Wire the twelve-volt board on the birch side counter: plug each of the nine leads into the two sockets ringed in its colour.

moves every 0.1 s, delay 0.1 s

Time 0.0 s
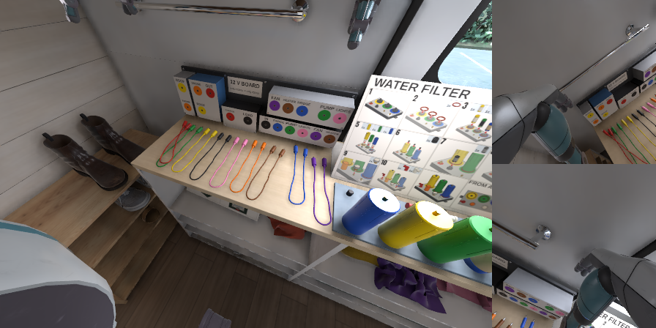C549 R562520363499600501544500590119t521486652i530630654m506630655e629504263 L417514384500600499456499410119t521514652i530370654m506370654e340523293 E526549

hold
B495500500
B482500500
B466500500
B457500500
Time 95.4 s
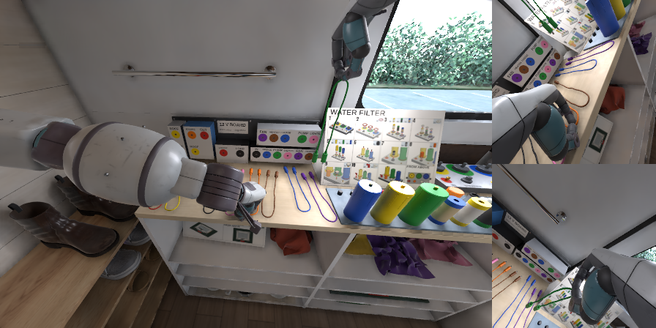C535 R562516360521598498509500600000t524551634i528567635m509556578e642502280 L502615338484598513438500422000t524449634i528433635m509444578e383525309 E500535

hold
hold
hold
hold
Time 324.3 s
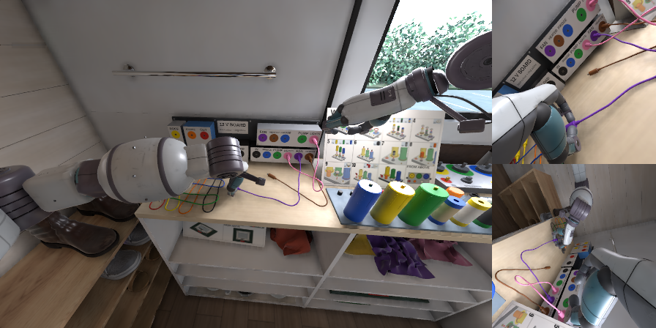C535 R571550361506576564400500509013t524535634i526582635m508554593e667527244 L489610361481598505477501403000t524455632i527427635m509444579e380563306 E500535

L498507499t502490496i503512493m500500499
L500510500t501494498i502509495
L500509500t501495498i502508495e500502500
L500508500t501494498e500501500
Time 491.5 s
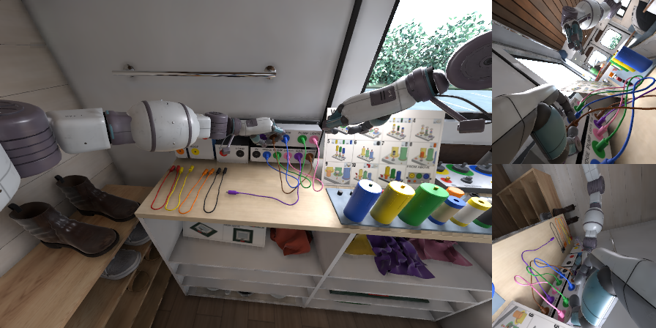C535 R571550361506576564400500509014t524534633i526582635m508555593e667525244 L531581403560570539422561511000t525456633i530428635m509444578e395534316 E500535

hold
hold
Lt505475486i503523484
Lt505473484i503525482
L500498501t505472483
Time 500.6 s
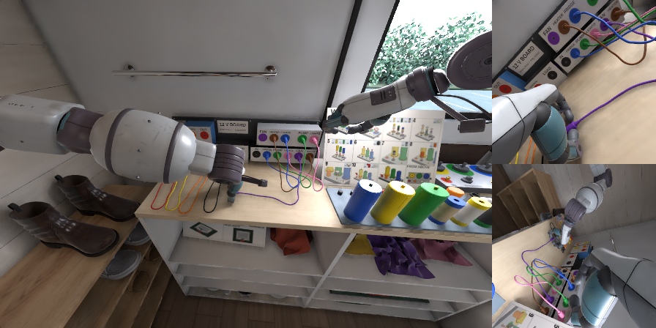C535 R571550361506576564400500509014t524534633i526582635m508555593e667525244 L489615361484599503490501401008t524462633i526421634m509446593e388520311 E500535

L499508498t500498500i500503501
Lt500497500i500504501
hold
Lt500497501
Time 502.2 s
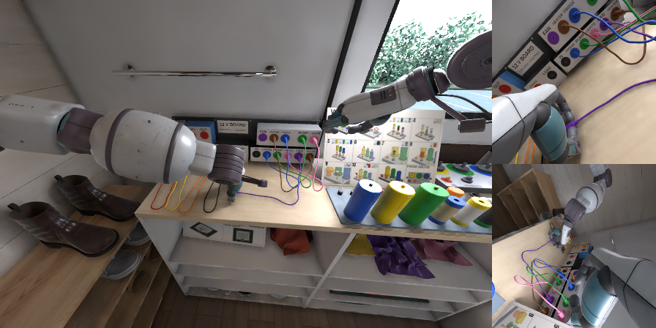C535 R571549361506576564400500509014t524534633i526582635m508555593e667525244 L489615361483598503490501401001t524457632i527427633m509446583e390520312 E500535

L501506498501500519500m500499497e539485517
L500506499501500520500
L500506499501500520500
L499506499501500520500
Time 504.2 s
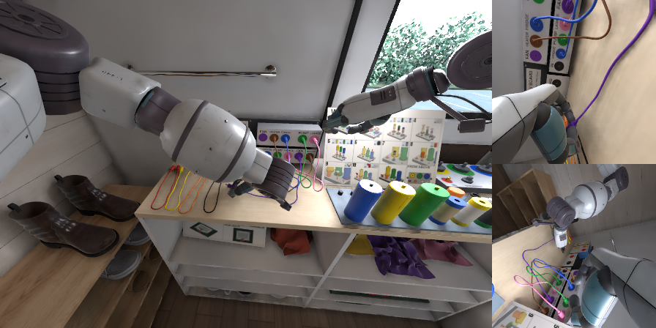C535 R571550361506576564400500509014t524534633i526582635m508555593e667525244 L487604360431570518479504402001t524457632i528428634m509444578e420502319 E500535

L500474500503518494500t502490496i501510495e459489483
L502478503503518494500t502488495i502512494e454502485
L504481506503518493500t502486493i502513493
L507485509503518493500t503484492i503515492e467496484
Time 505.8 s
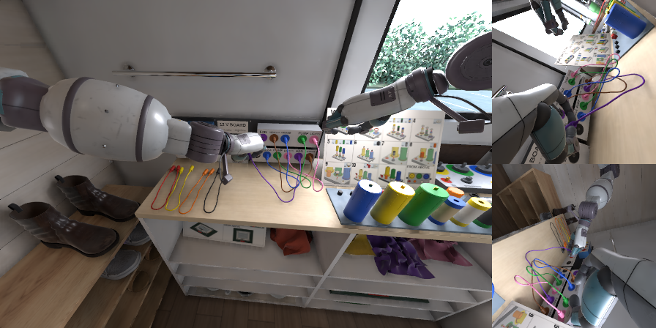C535 R571550361506576564400500509014t524534633i526582635m508555593e667526244 L505585380504580560414533462000t522455632i529428635m509444578e380507302 E500535

L513497521498518493500
L513497521497518493500
L514497521497518493500
L513496520497517493500
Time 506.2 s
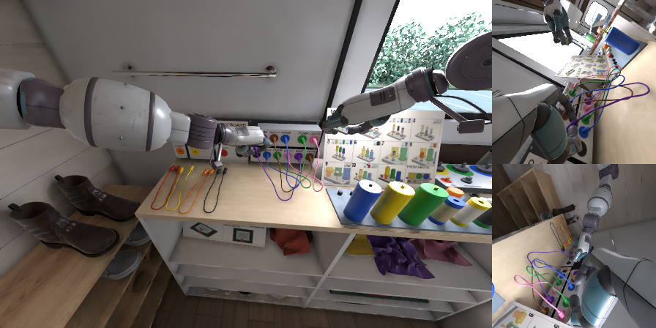C535 R571550361506576564400500509014t524534633i526582635m508555593e667525244 L512584388526580554410541483000t525456632i532429635m509444578e381509304 E500535

L512497518497515494500
L509498514497512495500
L507499511498509497500
L505499507499506498500
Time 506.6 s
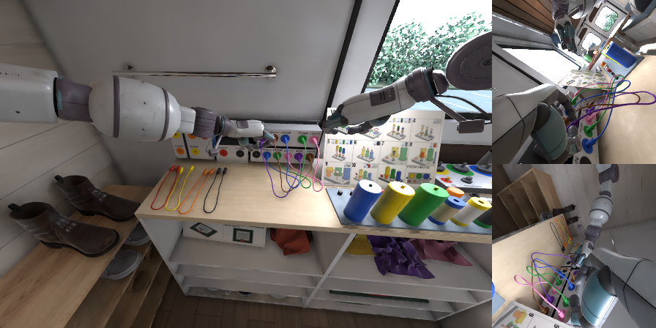C535 R571550361506576564400500509014t524534633i526582635m508555593e667525244 L518582395545579542413548502000t525456632i532429635m509444578e389510309 E500535

L504499505499504498500t505485493i499515490
L502499503t505489496i498512493m500500499
L500500502500501500500t503493498i498507496
L500500500t501492497i500506497
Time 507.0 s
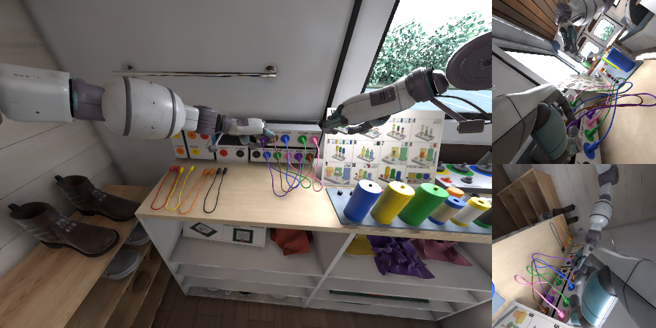C535 R571550361506576564400500509014t524534633i526582635m508555593e667525244 L519582397548579539414550506001t527457633i528429634m509444578e391511311 E500535

Lm500500501
hold
hold
hold
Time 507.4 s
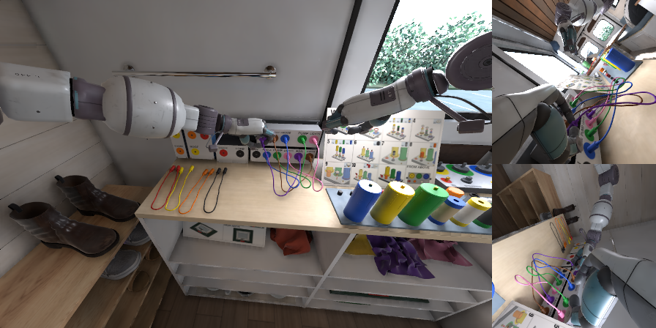C535 R571550361506576564400500509014t524534633i526582635m508555593e667525244 L519582397548579539414550506001t527458634i527428634m509444578e392511311 E500535

hold
hold
L500499504501501500500
L500499509502501500500
L500499511503501499500
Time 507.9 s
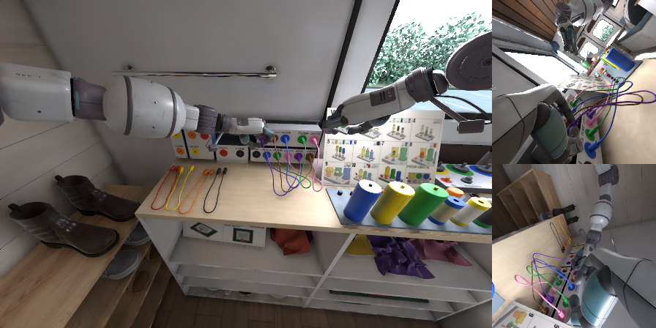C535 R571550361506576564400500509014t524534633i526582635m508555593e667526244 L519582398548578539414550507001t527458634i527428634m509444578e392511311 E500535

L501499510502501499500
L500499508501501500500
L501499506
L501500505501500500500t500492496
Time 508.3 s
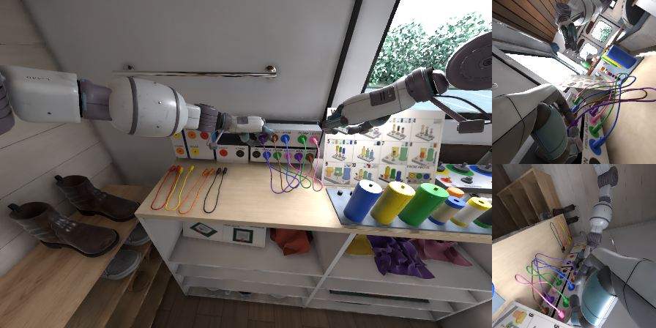C535 R571550361506576564400500509014t524534633i526582635m508555593e667525244 L519581402549577540414550510001t527458634i527428634m509444578e394513312 E500535

L501500505
hold
hold
Lt500490496i502509496
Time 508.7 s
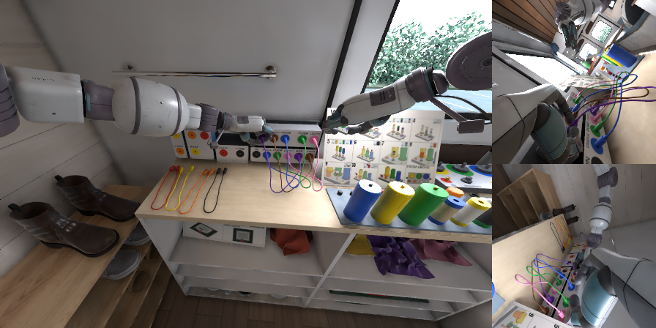C535 R571550361506576564400500509014t524534633i526582635m508555593e667525244 L520581403550577541414550510001t527458633i527428634m509444578e395513313 E500535

Lt500488495i502510495
Lt500486493i502512493
Lt500485492i502513492
Lt501480489i504518489
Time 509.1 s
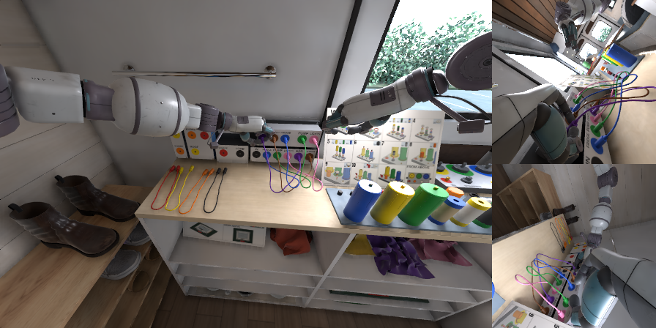C535 R571550361506576564400500509014t524534633i526582635m508555593e667526244 L520581403549577541414550510001t526457633i527428634m509444578e394513313 E500535

Lt502473484i505524484m500501501
Lt503472483i506524483
L500500503t503471483i506525483
L500500504
L499500505m500500499
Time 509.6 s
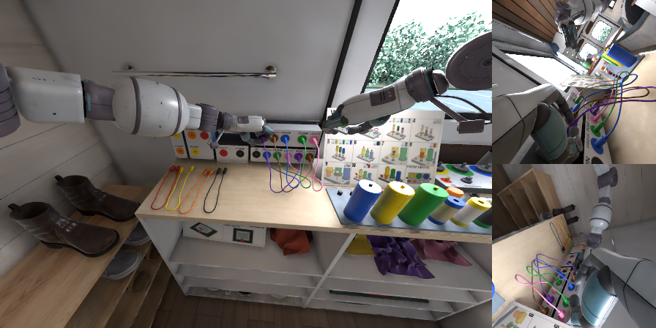C535 R571550361506576564400500509014t524534633i526582635m508555593e667526244 L520581403550577541414550510000t527457634i527428634m509445579e395513313 E500535

L499500505
hold
hold
hold
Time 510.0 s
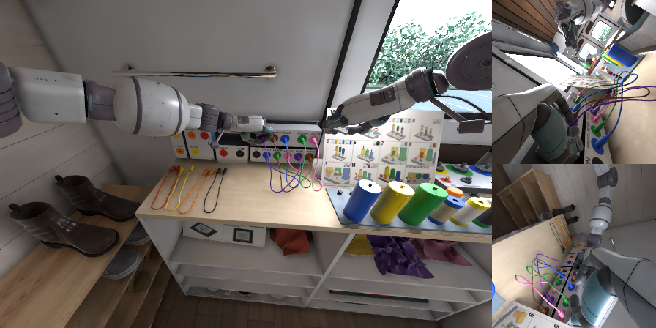C535 R571550361506576564400500509014t524534633i526582635m508555593e667526244 L520581404550577541414550510000t527457634i527428634m509445578e395514314 E500535

L497500505
L496500505
L496500506
Lt500473482i506527481
L497500505
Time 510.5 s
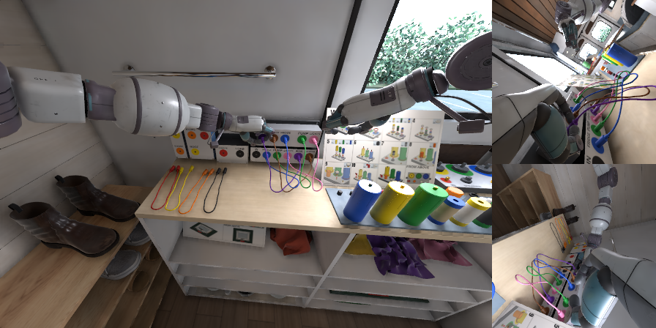C535 R571550361506576564400500509014t524534633i526582635m508555593e667526244 L520581404550577541414550510000t528456634i527427635m509445578e395514313 E500535

hold
L497500504
hold
hold
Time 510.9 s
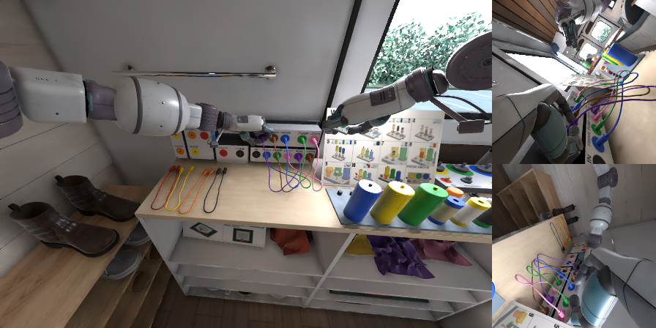C535 R571550361506576564400500509014t524534633i526582635m508555593e667526244 L519581404550577541414550510000t527456634i527427635m509445578e395514314 E500535

hold
hold
hold
hold
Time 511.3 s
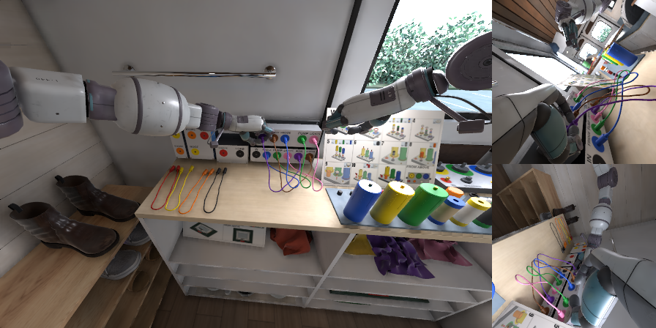C535 R571550361506576564400500509014t524534633i526582635m508555593e667526244 L519581405550577541414550510000t527456634i527427635m509445578e395514314 E500535

hold
hold
L498499505t500473483i506528479
L497499507
L497499508
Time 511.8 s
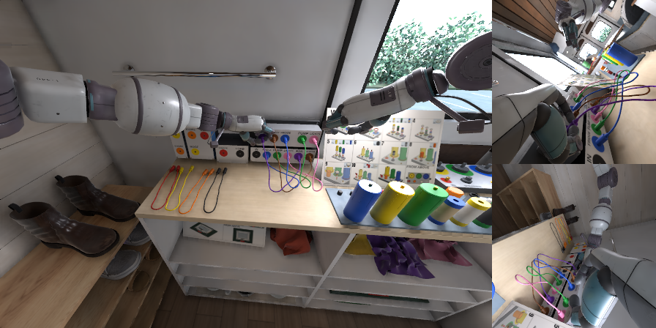C535 R571550361506576564400500509014t524534633i526582635m508555593e667526244 L520581405550577540414550510000t527456634i527427635m509445578e395514314 E500535

L497499509
hold
hold
L497499504
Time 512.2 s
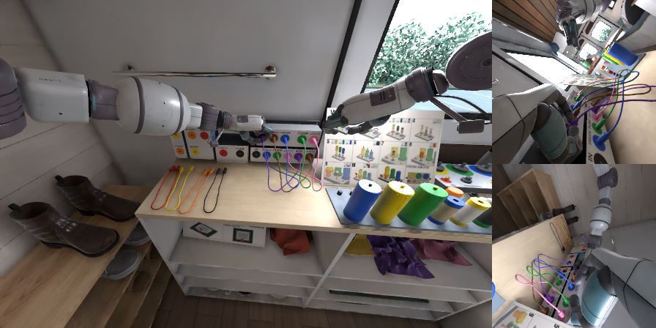C535 R571550361506576564400500509014t524534633i526582635m508555593e667526244 L519581406550577540414550510000t527456634i527427635m509445578e396514314 E500535

L496499502
hold
L497499502
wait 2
Lt499486493i503516491
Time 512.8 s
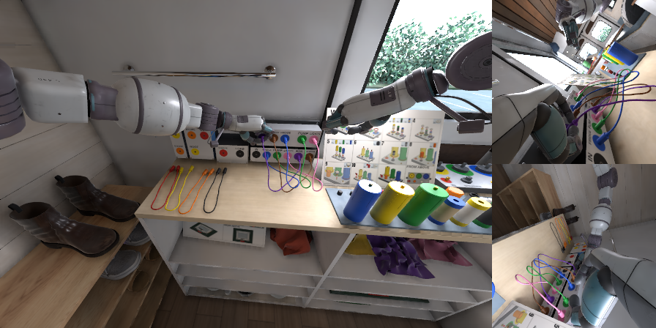C535 R571550361506576564400500509014t524534633i526582635m508555593e667525244 L519581405550577541414550510000t526456634i527427636m509445578e396514314 E500535

Lt501500500i500501500
Lt500501500i499500500
Lt500501500i499499500
Lt500501499
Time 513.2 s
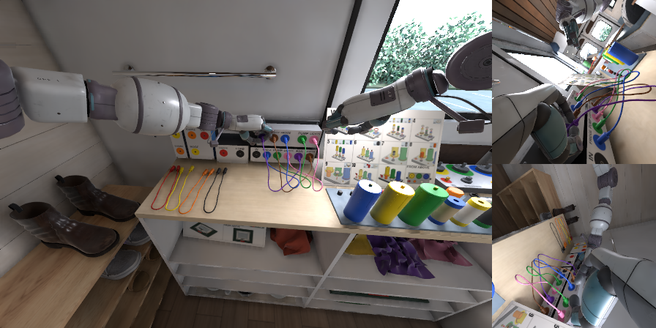C535 R571550361506576564400500509014t524534633i526582635m508555593e667526244 L519581406549577541414550510001t527457634i527426636m509445578e396514314 E500535

Lt500502500i501499500
Lt500505500i500496499m500500501
Lt499508500i499492499m500501507
Lt498507500i498491499m500502509
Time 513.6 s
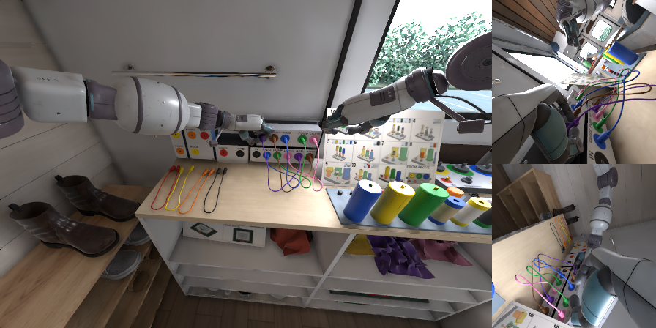C535 R571550361506576564400500509014t524534633i526582635m508555593e667526244 L519581406549577541414550510006t527460634i527423636m509445579e396514314 E500535

Li499496500m500502509
Lm500500507
Lm500499505
L498497498i500501500
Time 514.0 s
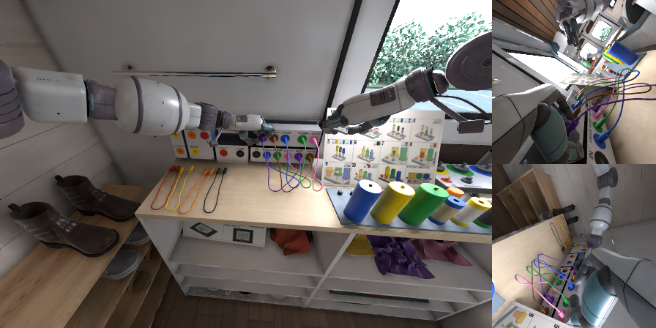C535 R571550361506576564400500509014t524534633i526582635m508555593e667526244 L519581406549577541414550510014t525466634i526417635m509446591e396514314 E500535

L494491496m500499502
L490484495
L487479493
L489481493
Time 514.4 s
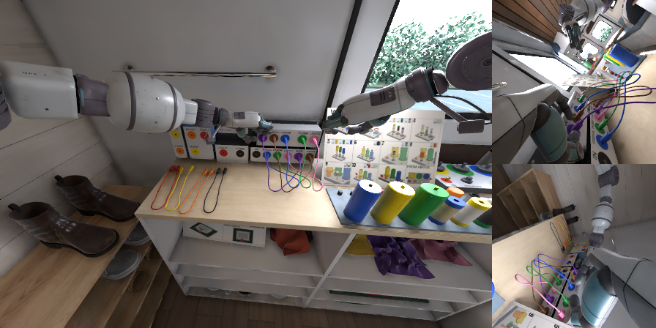C535 R571550361506576564400500509014t524534633i526582635m508555593e667526244 L515576404550577541414550510014t524466634i526418635m509445593e392510311 E500535

L491486495
L495493497
hold
hold
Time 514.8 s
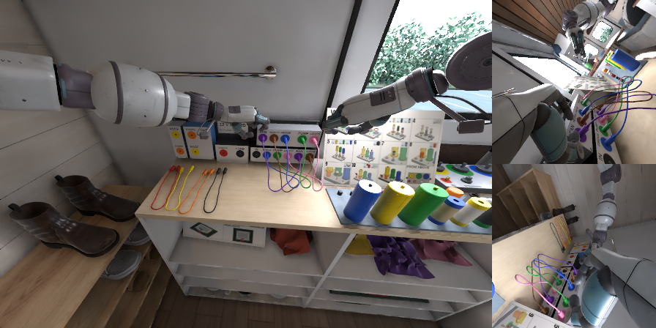C535 R571550361506576564400500509014t524534633i526582635m508555593e667526244 L513572402549577541414550510014t524466634i526418635m509445593e390507309 E500535

hold
R492504503 L491497497500500502500
R483509506499501500500 L481495494501500503500
R471516510498502500500 L468492490502499505500
R463520513498502500500e486490532 L460493488502499506500e472490477
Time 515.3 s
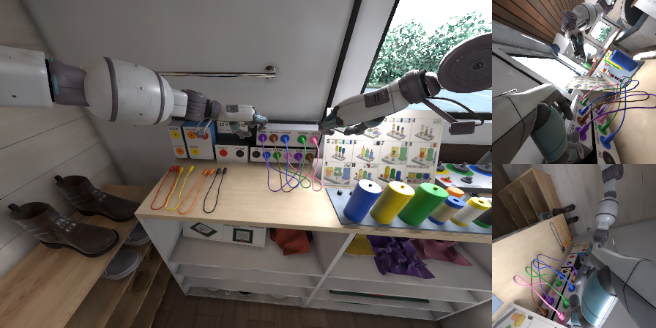C535 R566552362506577564401500510014t524534633i526582635m508555593e665524250 L508571401547578542413548510014t525466634i526418635m509445593e386503305 E500535

R457524515498502500500e481488539 L453489486503499507500e465494472
R454524517498503500500e478488542 L449490484503499508500e463496469
R452526518498503500500e474490545 L447489483504499509500e463494465
R452526517498503500500e472492546 L447489483504499509500e465497465
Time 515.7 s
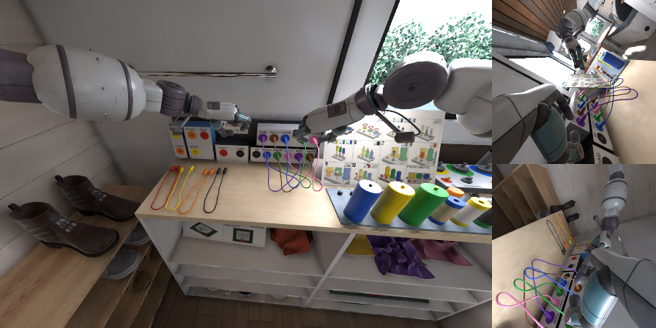C535 R552561368508579561401500513014t524534633i526582635m508555593e659521262 L491567396540579546409540511014t525466634i526418635m509445593e375501296 E500535

R452526517498503501500e470495545 L447489483503499509500e465501464
R452525517498503501500e467497544 L448489483503499508500e466505464
R452527518498503501500e465500544 L447489483504499508500e467510464
R452527518498503500500e463503543 L447489483504499509500e468514464
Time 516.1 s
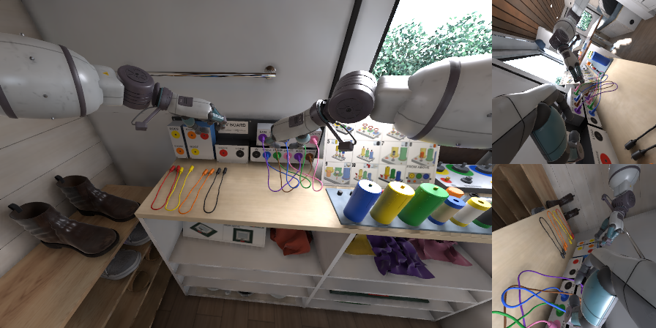C535 R532572375511581557402500518014t524534633i526582635m508555593e647518280 L469563389530581551405528511014t525466634i526418635m509445593e360502281 E500535

R452526518498503500500e461505541 L447488483504498509500e469519464
R452526517498503501500e460507539 L448490483503498508500e471524465
R452527517498503501500e459509537 L447490483504499508500e473528466
R452526518498503501500e457511535 L448490484504499508500e476530468
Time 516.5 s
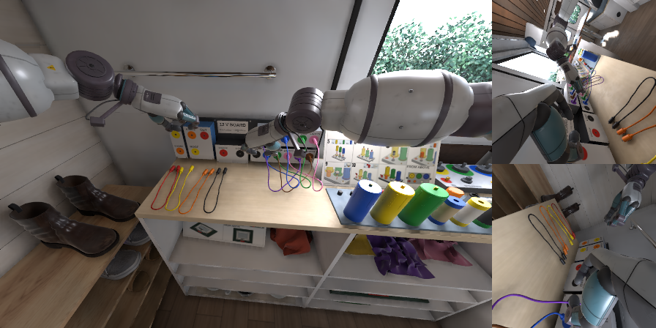C535 R511584383513584553403501522014t524534633i526582635m508555593e627520301 L444558382518580557402515510014t525466634i526418635m509445593e344513263 E500535

R452526519498502501500e456513533 L452490485504499508500e480528471
R454527520498503501500e455515531 L457492486503499507500e484523474
R458527524498503501500e455517528 L468493490502499505500e489520482
R463527528498503501500e457517524 L477495493502499504500e493515488
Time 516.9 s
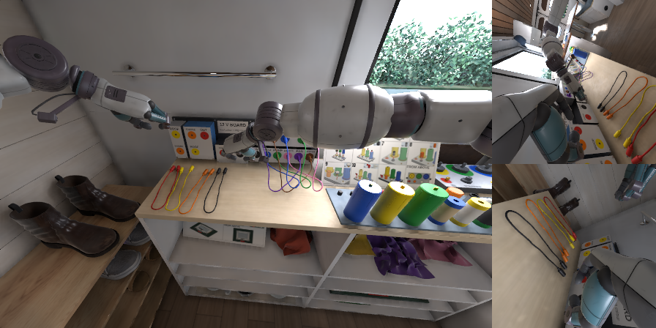C535 R491595391514586549404501526014t524534633i526582635m508555593e608526314 L425554376509578562401504510014t525466634i526418635m509445593e337523252 E500535

R475524531499502501500 L483497495501499503500
R487519530499502501500 L486497496501500502500
R497512523 L492498497
R501506515 L498499499500500501500
